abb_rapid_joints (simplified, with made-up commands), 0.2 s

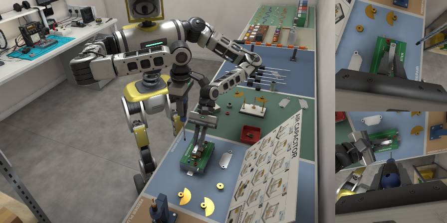R joints 101 17 -88 90 -80 95 -151, 432 -17 275, 0 0 -100, 71 -71 0, 33. L joints 54 41 -79 115 -139 53 31, 441 37 90, 43 -47 -77, -74 -68 0, 13. Torso joints 446. Base. Camera 1045 -276 772, -76 25 -60, 37 93 -7
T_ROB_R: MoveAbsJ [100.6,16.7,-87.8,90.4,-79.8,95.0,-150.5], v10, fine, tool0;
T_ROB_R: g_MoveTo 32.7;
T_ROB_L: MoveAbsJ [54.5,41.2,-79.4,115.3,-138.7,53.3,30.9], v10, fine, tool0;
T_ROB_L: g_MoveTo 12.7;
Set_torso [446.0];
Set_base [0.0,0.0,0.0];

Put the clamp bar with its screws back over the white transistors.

T_ROB_R: g_MoveTo 22.8;
T_ROB_L: MoveAbsJ [53.0,41.0,-79.8,114.3,-140.2,52.0,30.8], v80, fine, tool0;
T_ROB_L: g_MoveTo 0.1;
